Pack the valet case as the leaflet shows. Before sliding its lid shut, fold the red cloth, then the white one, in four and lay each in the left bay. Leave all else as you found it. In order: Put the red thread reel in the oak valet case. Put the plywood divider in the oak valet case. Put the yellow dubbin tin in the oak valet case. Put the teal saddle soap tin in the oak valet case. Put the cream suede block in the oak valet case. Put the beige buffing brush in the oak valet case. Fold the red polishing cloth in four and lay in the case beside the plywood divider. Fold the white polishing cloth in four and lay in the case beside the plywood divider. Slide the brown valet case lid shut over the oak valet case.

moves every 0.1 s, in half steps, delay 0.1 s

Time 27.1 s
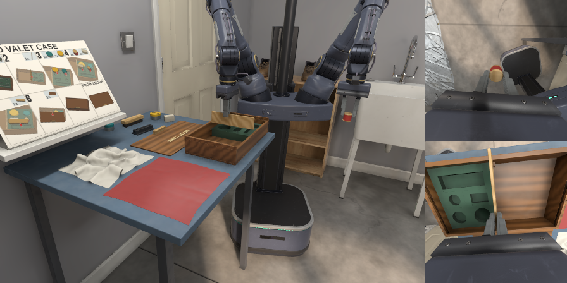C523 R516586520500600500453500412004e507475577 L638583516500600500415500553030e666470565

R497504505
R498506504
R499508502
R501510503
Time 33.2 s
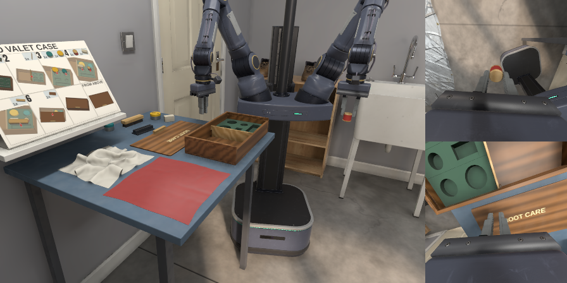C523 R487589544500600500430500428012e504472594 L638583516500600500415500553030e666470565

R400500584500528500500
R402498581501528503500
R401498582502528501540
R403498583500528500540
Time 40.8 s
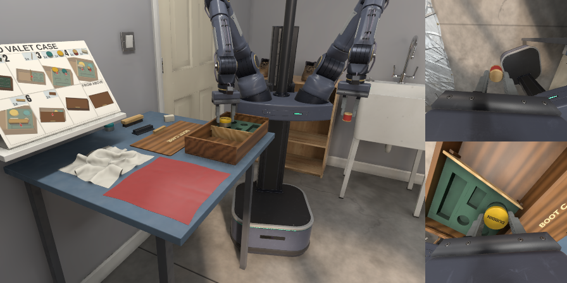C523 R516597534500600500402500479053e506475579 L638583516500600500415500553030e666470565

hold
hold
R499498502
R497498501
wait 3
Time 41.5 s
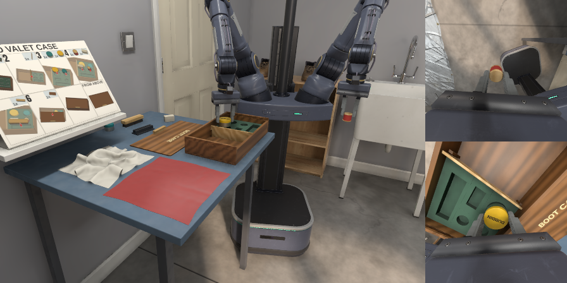C523 R515597533500600500402500479053e506475579 L638583516500600500415500553030e666470565

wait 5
R501502503
R501506503
R501508503
R499510502
R499510502
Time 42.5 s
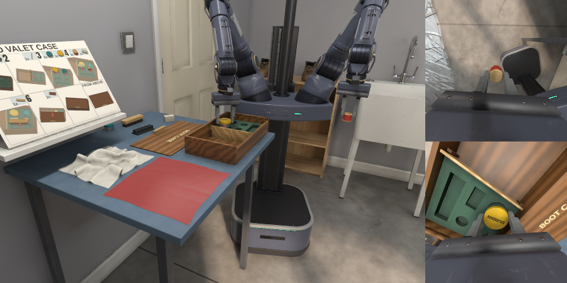C523 R515598533500600500402500479053e506476578 L638583516500600500415500553030e666470565

R500510500
R502510501
R502510501
R501510503
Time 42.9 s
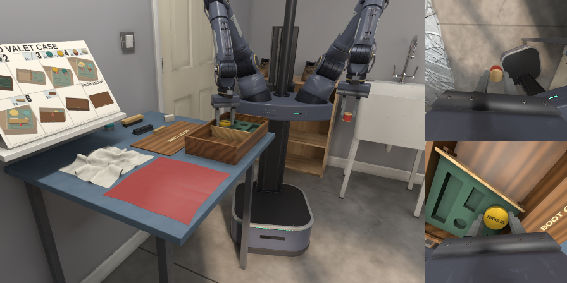C523 R515601533500600500402500479053e505477576 L638583516500600500415500553030e666470565

R501510503
R499510502
R499510502
R499508502
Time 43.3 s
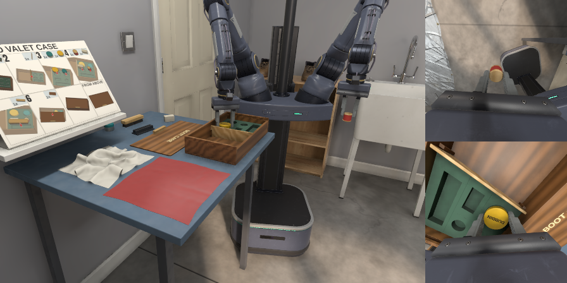C523 R515603533500600500402500478053e505478574 L638583516500600500415500553030e666470565

R501498503
hold
hold
hold
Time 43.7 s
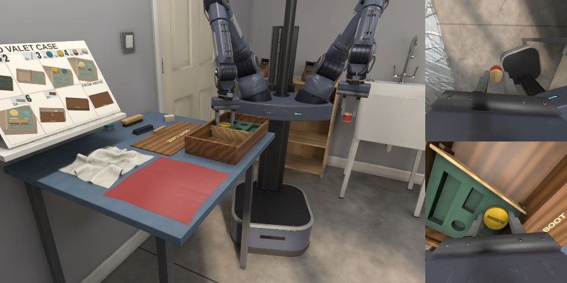C523 R515603533500600500402500479053e505478574 L638583516500600500415500553030e666470564

hold
hold
R500500500500500500510
R500500500500500500508
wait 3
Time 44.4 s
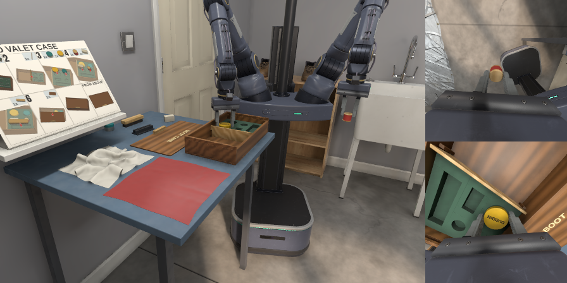C523 R515603533500600500402500479061e505478574 L638583516500600500415500553030e666470565

R501498503
R501492503
R501476503
R496456503
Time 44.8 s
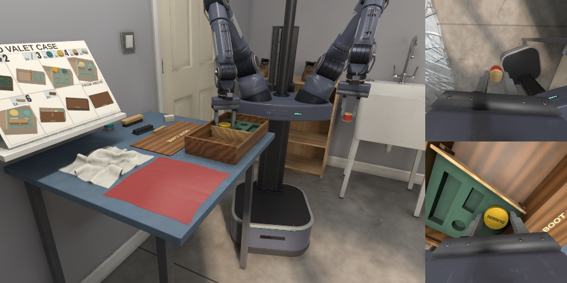C523 R515602533500600500402500479061e505478574 L638583516500600500415500553030e666470565

R489434504
R468434506502494501500
R425458512507482504500
R387486515513474506500
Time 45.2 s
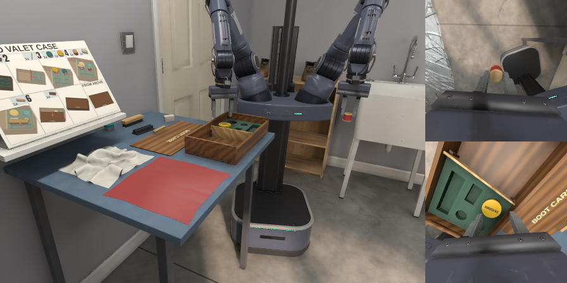C523 R511590534499600501403499476061e506473584 L638583516500600500415500553030e666470565

R365498520516470508500
R365500520514468507500
R367498521514468507500
R367498521513470509500
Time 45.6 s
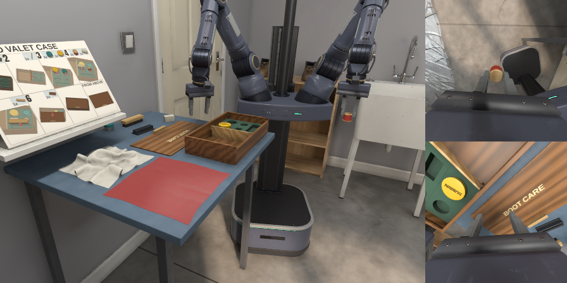C523 R484590537494599510411499455061e502475586 L638583516500600500415500553030e666470565

R367498521513470509500
R367500521513470509500
R363500519513468509500
R364498517513468511507
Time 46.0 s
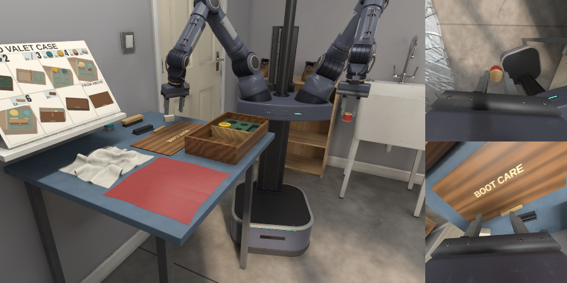C523 R456589541485597518422500437061e495480583 L638583516500600500415500553030e666470565

R367498516509470513500
R367498516508470515500
R365498515508468515500
R365496515508468515500
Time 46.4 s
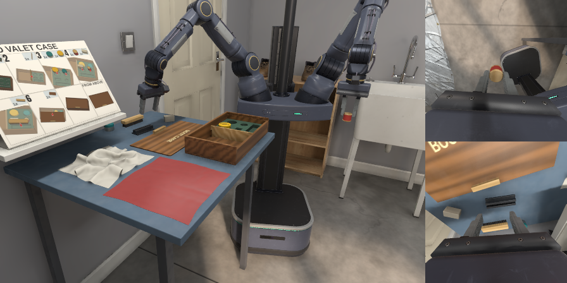C523 R428589545473594520438499422066e488488580 L638583516500600500415500553030e666470565

R368496514506470514500
R368498514506470514500
R366498513508468515500
R381508510506472514500
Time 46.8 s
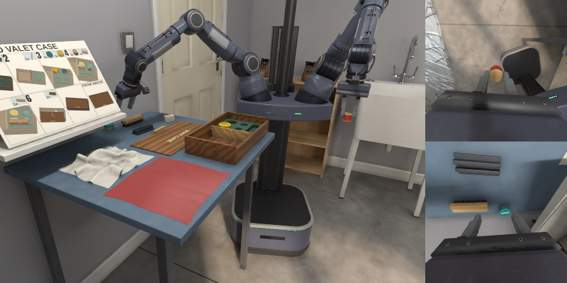C523 R400589548461590518457500410068e479498579 L638583516500600500415500553030e666470565

R411534507504480511500
R447554503501486507500
R479556501e479544496
R496542498e487528498
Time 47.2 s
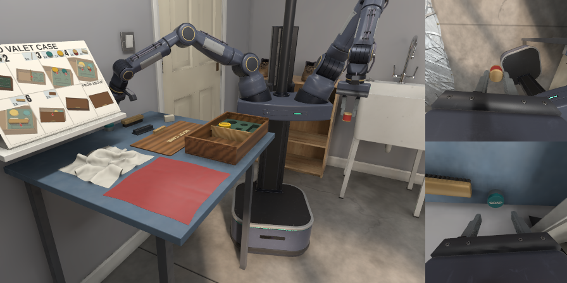C523 R383597549454587515469500405068e471512578 L637583516500600500415500553030e666470565

R503522499
R503508499
hold
hold
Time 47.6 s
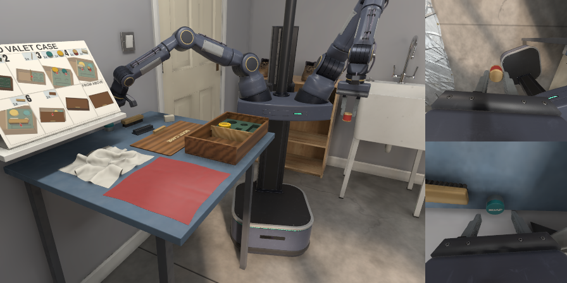C523 R383602549453587515469500405068e470515578 L638583516500600500415500553030e666470565

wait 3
R504496502
hold
R504496502
hold
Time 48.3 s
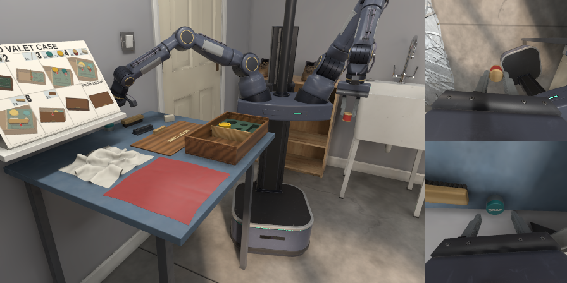C523 R383602549453587515469500405068e470515578 L638583516500600500415500553030e666470565

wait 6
R506510501
R511522501
R510528503502500501500
R505522503502500501460
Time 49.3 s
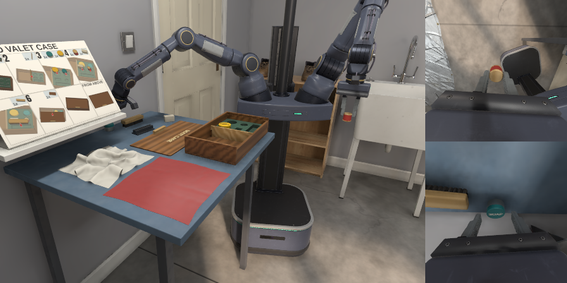C523 R384605549453587515469500405068e470516578 L638583516500600500415500553030e666470565

R504514502500500500460
R502506501500500500460
R502502501500500500460
R502500501500500500460
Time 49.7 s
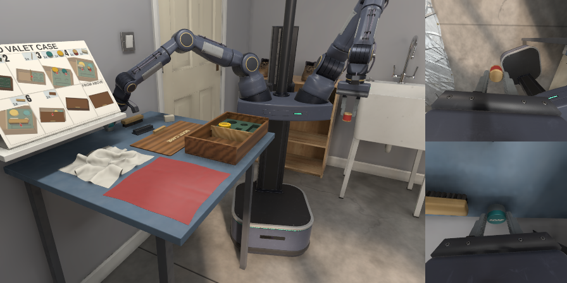C523 R384608549453587516469501405043e469518577 L638583516500600500415500553030e666470565

R504500502499500502490
R504500502499500502490
R504500502498500499490
R502500501
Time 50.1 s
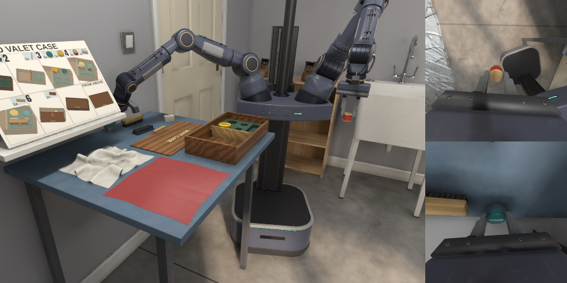C523 R384608549452586515469500405042e469517577 L638583516500600500415500553030e666470564

hold
R502500501500500500500
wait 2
R502472501
R504442502
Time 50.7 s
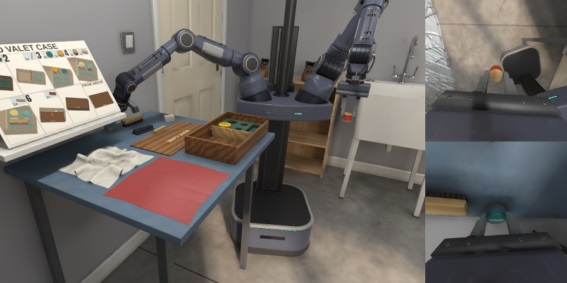C523 R384608549453587515469500405042e469518577 L638583516500600500415500553030e666470564

R504410502
R514404503
R547416501500502500500
R584438502500504500500
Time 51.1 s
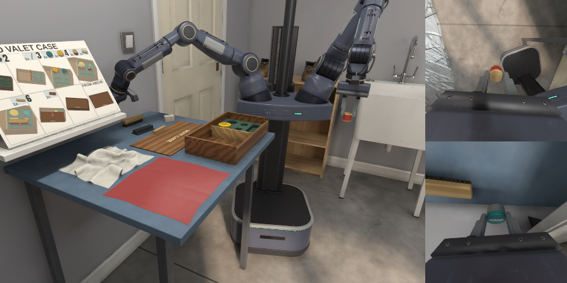C523 R385593549453587515470500405042e472508579 L638583516500600500415500553030e666470565

R613466503500504500500
R628486504500506500500
R637496504
R637498504501506498500e554444513
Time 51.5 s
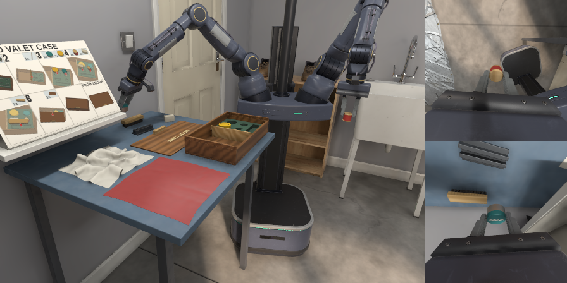C523 R406585549452587516467499406042e484491582 L638583516500600500415500553030e666470564

R640500505501506498500e550452516
R636500505501506498500
R639500504501506498500
R640498503500506500500
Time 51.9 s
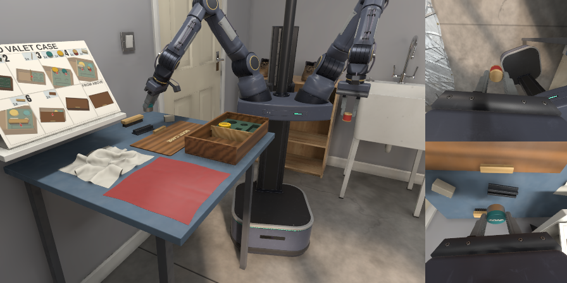C523 R434585550453587518464500407042e495480585 L638583516500600500415500553030e666470565

R637500504500506500500
R640500503
R637500504501506498500
R637498504
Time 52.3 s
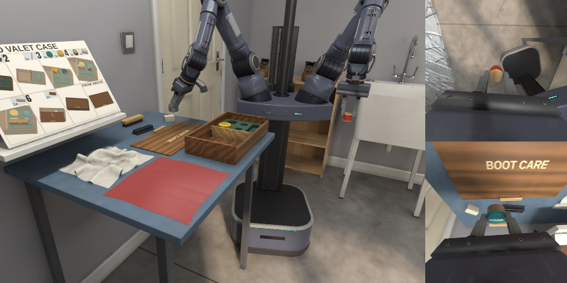C523 R462585550454587519461499408042e503474587 L638583516500600500415500553030e666470565

R640500503501506498500
R640500503500506500500
R638500502500506500500
R635500503501506498500
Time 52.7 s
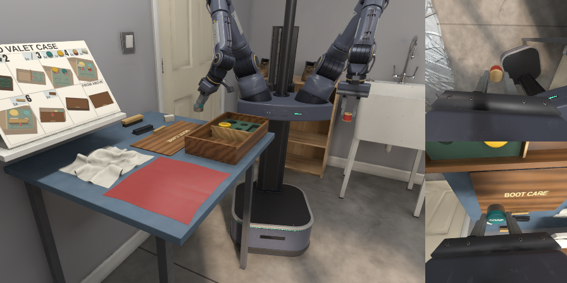C523 R490585550455587521457499410042e508472586 L638583516500600500415500553030e666470565

R634500504
R628504504501504498500e524512438
R598522504501504498500e521520432
R562542502501504498500
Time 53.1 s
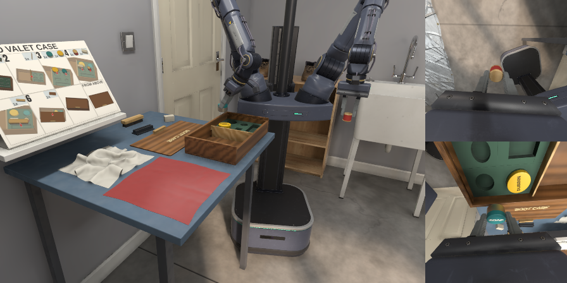C523 R517585551455587522455499411042e513473577 L638583516500600500415500553030e666470564

R529550501
R511544501
R504530502
R501514503
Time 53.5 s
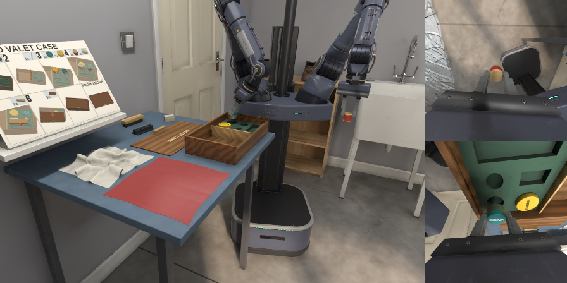C523 R525594551456587523453500412042e516478564 L638583516500600500415500553030e666470565

R499504502
hold
hold
hold
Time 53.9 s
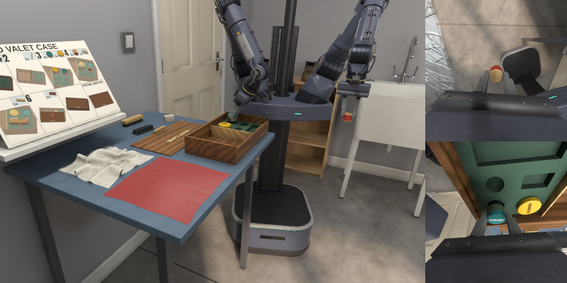C523 R525596551456587523453500412042e516479562 L638583516500600500415500553030e666470565

hold
hold
R499500502
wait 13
R499500502
R499504502
R499510502
R501512503
R501510503
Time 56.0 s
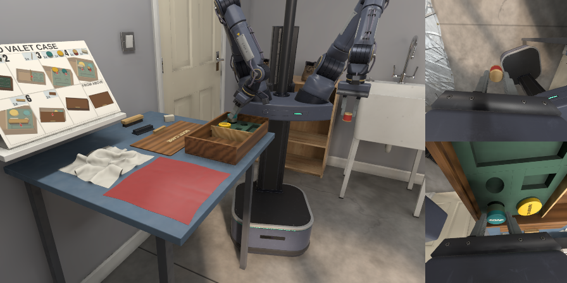C523 R525597551456587523453500412042e516480561 L638583516500600500415500553030e666470565

R499510502
R499510502
R500510500
R502510501
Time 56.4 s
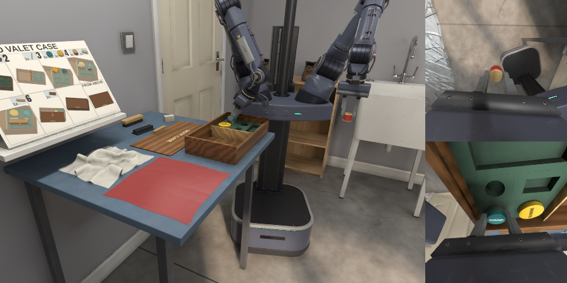C523 R525599551456587523453500412042e516481559 L638583516500600500415500553030e666470565

R501510503
R501510503
R499510502
R500508500
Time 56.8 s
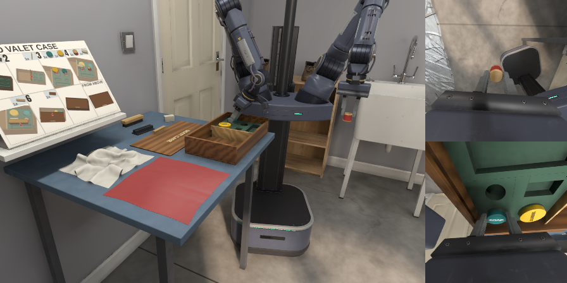C523 R525602551456587523453500411042e517483556 L638583516500600500415500553030e666470565

R499498502
hold
hold
hold
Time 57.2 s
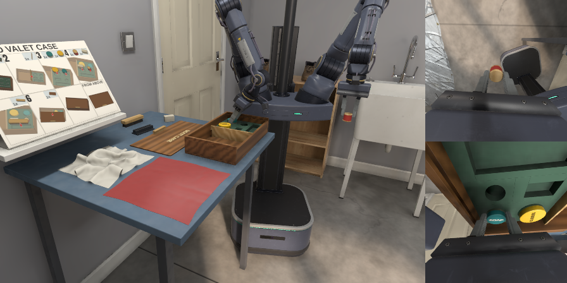C523 R525602551456587523453500411042e517483556 L638583516500600500415500553030e666470564

hold
hold
R500500500499500502510
R500500500499500502509
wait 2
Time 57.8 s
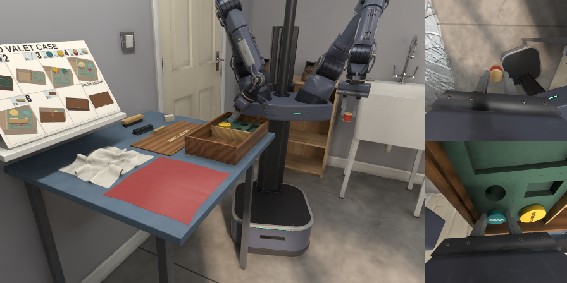C523 R525602551456587523453500412046e517483556 L638583516500600500415500553030e666470565

R501494503
R501480503
R498460504 L493498505
R494438504500502500500 L470498510
